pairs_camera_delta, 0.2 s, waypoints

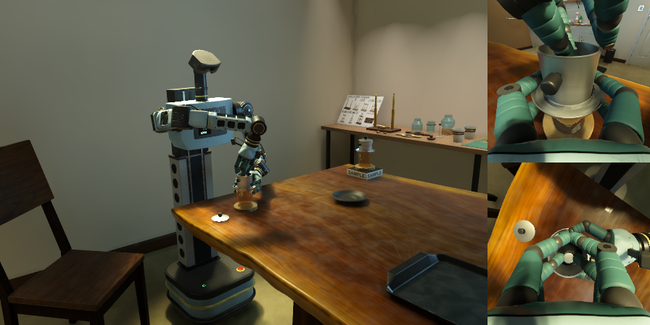R -11 43 1637, -31 87 38, 41 -24 88, 0, tips 19 -3 130, 19 6 130, -19 13 130, -19 -14 130. L 5 107 1645, -35 34 -87, -93 -5 35, 56, tips 19 36 131, 19 -37 131, -19 -40 131, -19 40 131. Base. Camera 609, -5 -97 -25

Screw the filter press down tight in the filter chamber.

R: position x=+6 y=-2 z=+7 rotation rx=+2.1 ry=+37.0 rz=+9.3 thumb thumb_x=+0 thumb_y=+18 thumb_z=-11 index index_x=+0 index_y=-28 index_z=-18 middle middle_x=+0 middle_y=-28 middle_z=-16 ring ring_x=+0 ring_y=+28 ring_z=-16 | L: position x=+0 y=+0 z=+1 rotation rx=+0.6 ry=+0.0 rz=-0.3 grip=-15 thumb thumb_x=+0 thumb_y=-10 thumb_z=-1 index index_x=+0 index_y=+21 index_z=-4 middle middle_x=+0 middle_y=+25 middle_z=-4 ring ring_x=+0 ring_y=-25 ring_z=-4 | base forward=-1 left=+0 turn_left=+0.0
